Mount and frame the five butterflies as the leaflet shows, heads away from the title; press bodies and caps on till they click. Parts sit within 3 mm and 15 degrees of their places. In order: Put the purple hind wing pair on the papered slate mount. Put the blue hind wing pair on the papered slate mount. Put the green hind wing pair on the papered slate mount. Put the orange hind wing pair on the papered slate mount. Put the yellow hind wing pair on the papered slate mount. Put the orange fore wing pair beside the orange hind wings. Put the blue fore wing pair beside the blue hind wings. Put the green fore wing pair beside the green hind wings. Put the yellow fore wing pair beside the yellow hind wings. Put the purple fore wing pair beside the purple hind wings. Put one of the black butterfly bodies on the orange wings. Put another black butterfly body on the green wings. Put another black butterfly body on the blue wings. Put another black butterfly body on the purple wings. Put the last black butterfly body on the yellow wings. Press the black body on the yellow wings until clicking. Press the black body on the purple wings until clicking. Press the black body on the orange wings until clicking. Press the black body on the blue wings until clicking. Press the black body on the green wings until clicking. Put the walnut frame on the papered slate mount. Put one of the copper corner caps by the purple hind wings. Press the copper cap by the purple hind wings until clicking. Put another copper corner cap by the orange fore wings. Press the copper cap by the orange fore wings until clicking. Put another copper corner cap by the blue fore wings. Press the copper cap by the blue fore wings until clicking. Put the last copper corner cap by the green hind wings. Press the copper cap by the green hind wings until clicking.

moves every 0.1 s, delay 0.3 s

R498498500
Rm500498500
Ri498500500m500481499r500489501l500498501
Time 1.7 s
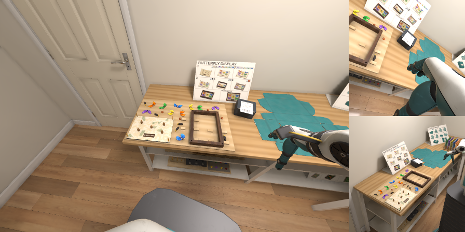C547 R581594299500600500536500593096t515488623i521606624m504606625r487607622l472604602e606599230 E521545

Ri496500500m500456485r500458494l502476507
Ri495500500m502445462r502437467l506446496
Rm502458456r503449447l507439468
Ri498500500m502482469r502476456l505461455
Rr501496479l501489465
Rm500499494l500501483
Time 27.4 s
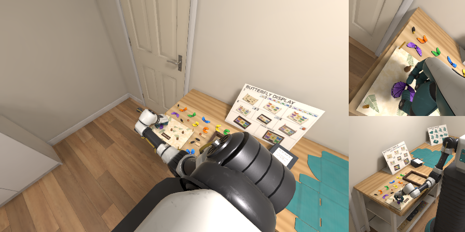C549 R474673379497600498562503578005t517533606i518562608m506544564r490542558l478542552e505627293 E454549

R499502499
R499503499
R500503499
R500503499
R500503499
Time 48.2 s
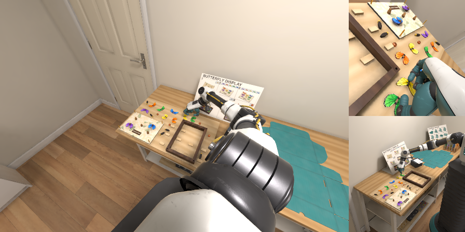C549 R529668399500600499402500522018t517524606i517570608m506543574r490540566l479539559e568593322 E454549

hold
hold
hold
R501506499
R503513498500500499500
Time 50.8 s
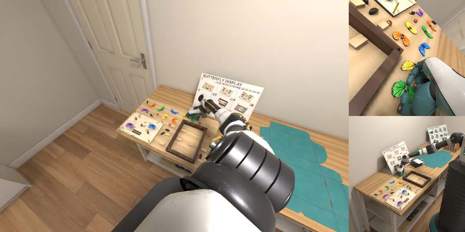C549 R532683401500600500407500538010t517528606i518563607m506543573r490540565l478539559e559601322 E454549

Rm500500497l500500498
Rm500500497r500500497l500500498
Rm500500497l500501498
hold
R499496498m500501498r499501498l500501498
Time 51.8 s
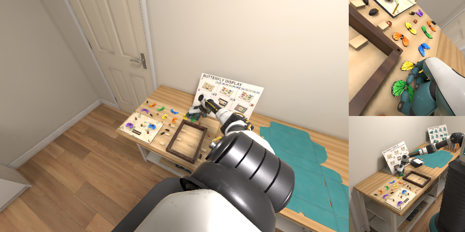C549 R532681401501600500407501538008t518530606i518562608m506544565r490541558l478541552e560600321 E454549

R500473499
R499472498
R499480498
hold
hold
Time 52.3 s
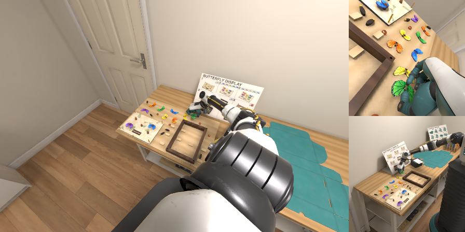C549 R532671401501600500407501538008t518530606i518562608m506544566r490542559l478541553e568594321 E454549

hold
Rt500503499i501495499 B503503500
Rr500500499 B511510499
Rm500500499 B522521499
Rl501500499 B533531499
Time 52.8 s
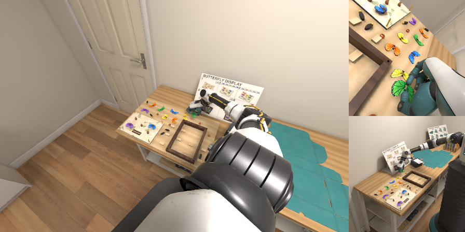C549 R532668401500600500407500538008t518530606i518562608m506544566r490542559l478541553e571591321 E454549

B538536499
Rr500501499 B539536498
B536533499
B527526499
B516515499
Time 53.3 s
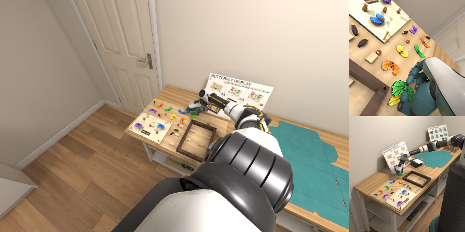C549 R531667401501600500407501538008t518530607i518562608m506544565r490542558l479541553e574591321 E454549

hold
hold
hold
hold
hold
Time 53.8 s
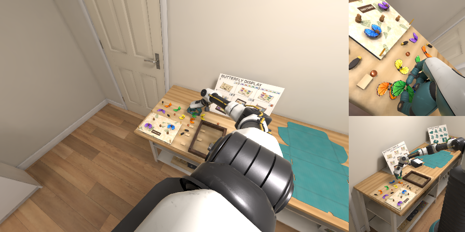C549 R534668401501600500407501538008t518530607i518562608m506544565r490542557l479541552e573591321 E454549

hold
hold
hold
hold
R492498499499503499500
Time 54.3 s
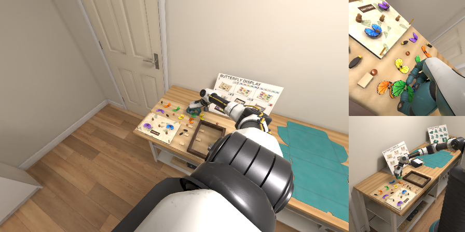C549 R532668401501600500407501538008t518530607i518562608m506544565r490542557l479541552e572591321 E454549

R481498499498507498500
R470499498496511496500
R463499497495515495500
R459498495496518495500
R458497492497520495500
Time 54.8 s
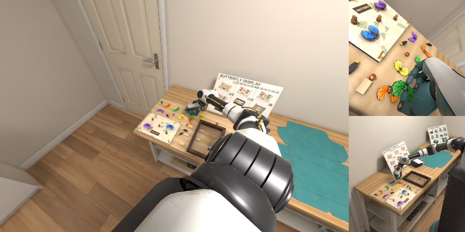C549 R528668401502600497410503544008t518530607i518562608m506544565r490542557l479541552e570593320 E454549

R459497488497521496500
R462497484498523496500
R464497479499525497500
R466496474500527497500
R471496470501528498500
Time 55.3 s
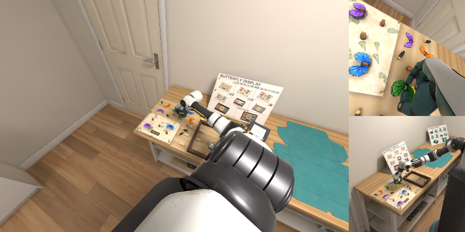C549 R508668397507599488430514570008t518530607i518562608m506544565r490542557l479541552e560606316 E454549

R475496467502528498500
R480497466503528498500
R483497467503528498500
R486500469503528498500
R489503471504528498500
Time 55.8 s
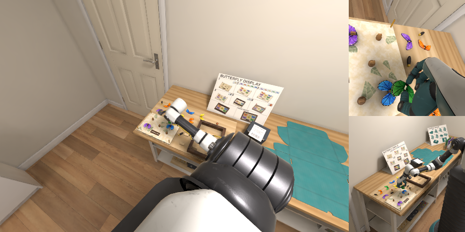C549 R492666383505599486472515595008t518530607i518562608m506544565r490542557l479541552e547621304 E454549

R490508475504528496500
R492513479504527495500
R493514486504522495500
R496513492503516495500
R498508496502509497500
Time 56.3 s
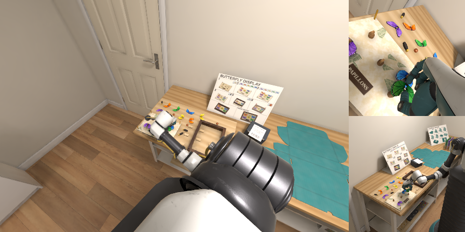C549 R486668369502600491522508597008t518530607i518562608m506544565r490542557l479541552e529631286 E454549

hold
hold
hold
R500500500502500498500
R499502501504500496500
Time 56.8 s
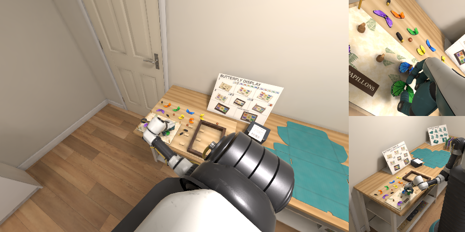C549 R485673366506600495541503591008t518530607i518562608m506544565r490542557l479541552e519632281 E454549

R499503500504499497500
R499502499
R500503499
R500503499
R500504499
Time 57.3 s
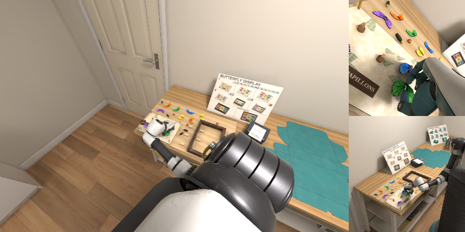C549 R485674367510600499540497592008t518530607i518562608m506544565r490542557l479541552e518633280 E454549

R500504499
R500504499
R500503499
hold
R500500499
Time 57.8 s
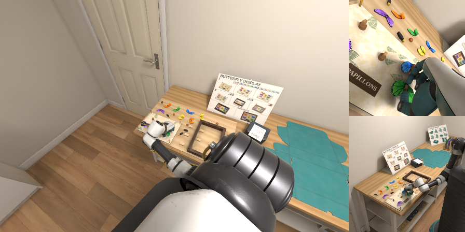C549 R485677367510600499540497592008t518530607i518562608m506544565r490542557l479541552e519633279 E454549

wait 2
Ri500496498l500501500
Rt499501499i500499498m500500502r500499502l500500501
Rt499497499i499504499m500499505r500499505l501498503
Rt499494499i499508499m500500506r500499504l500499504
Rt499493500i499508500m500500506r500497504l500499503
